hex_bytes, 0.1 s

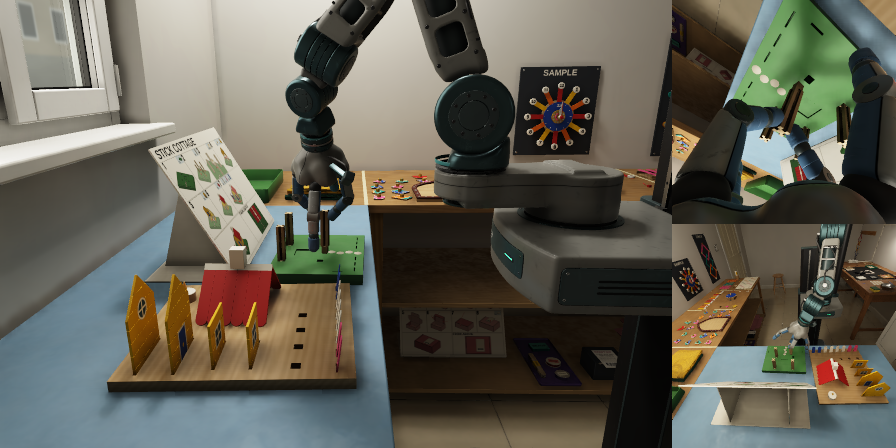R -27 261 945, 6 92 38, -98 -3 21, 10, tips 0 -14 156, 98 0 155, 0 15 157, -97 0 156. Base. Camera 382, 0 29 96, 100 1 0

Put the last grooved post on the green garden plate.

83A8197FC7E67CF7BBFFF800800800800800800800800800800800800800800800
